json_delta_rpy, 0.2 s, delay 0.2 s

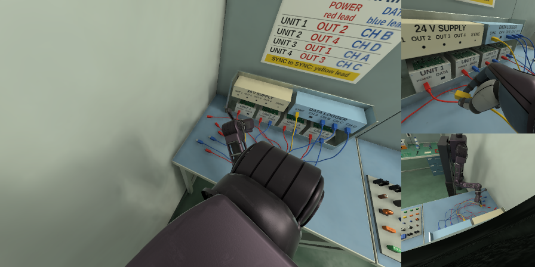R 268 -522 975, 44 -43 -79, -60 -79 10, 2, tips 13 29 104, 13 51 105, 6 38 55, -8 35 49, -18 34 44. Base. Head -45 55. Camera 100 -54 1526, 41 -40 -82, -71 -71 0

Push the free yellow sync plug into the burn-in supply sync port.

{"arm": {"position": {"x": -21.3, "y": -25.1, "z": 14.3}, "rotation": {"roll": 0.9, "pitch": -0.5, "yaw": -8.0}, "grip": 0.00, "thumb": {"thumb_x": 0.5, "thumb_y": 2.8, "thumb_z": -1.0}, "index": {"index_x": 0.3, "index_y": -3.6, "index_z": -0.9}}}
